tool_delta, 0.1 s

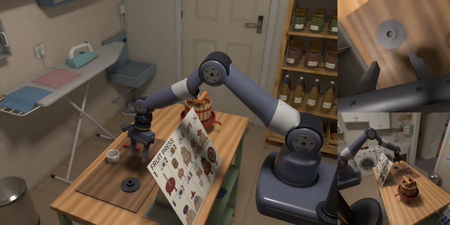R -153 816 985, -18 96 -23, -79 0 62, 58. Base. Camera 942, -2 52 85, 100 3 0

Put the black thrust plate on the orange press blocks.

R528496519499506502500 B500500500
